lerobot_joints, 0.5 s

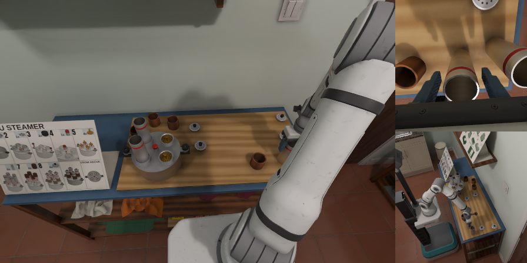R joints 39 29 120 -1 32 -37, 409 -288 111, 0 0 -100, -4 -100 0, 68. Torso joints 506. Base. Camera 0 142 753, 64 -6 -77, -10 -100 0
{"j1.pos": 39.4, "j2.pos": 28.6, "j3.pos": 119.5, "j4.pos": -0.5, "j5.pos": 31.9, "j6.pos": -36.6, "grip.pos": 61, "t1.pos": 505.6, "forward.pos": 0.0, "left.pos": 0.0, "turn_left.pos": 0.0}

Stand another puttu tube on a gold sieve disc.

{"j1.pos": 39.5, "j2.pos": 28.5, "j3.pos": 119.6, "j4.pos": -0.5, "j5.pos": 32.0, "j6.pos": -36.6, "grip.pos": 30, "t1.pos": 505.6, "forward.pos": -0.1, "left.pos": 0.0, "turn_left.pos": 0.0}
